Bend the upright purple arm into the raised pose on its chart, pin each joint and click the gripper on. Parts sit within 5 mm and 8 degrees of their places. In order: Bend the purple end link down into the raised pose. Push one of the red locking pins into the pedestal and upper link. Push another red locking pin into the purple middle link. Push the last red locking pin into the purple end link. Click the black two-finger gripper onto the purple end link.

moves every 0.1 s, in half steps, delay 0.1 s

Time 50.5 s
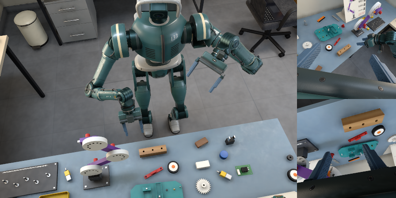C558 R469791379512585449599496516070e410784442 L545718402441555441426492567110e620746451

R500506508
hold
hold
B501500501
B504502510
B509505525
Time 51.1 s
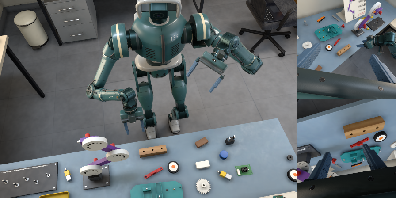C558 R471791379511586451599496516070e412784440 L546717402442555441426492566110e621746451

R504500498500500502500 B515509542
B519513556
R502502500 B522515563
B522515563
B520513558
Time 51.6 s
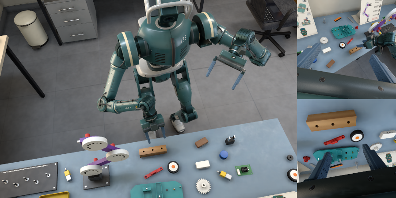C558 R505791366520587454593497536070e435784414 L574718404455555430414492550110e638746467

B517511548
B512508534
B505503516
hold
hold
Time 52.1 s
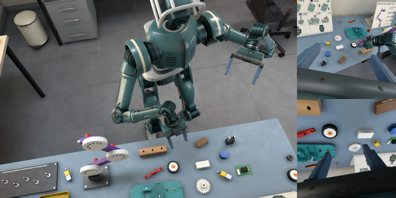C558 R524791362525587457589498545070e449784403 L589718407462555426409492541110e645746477

hold
R502500499
hold
hold
hold
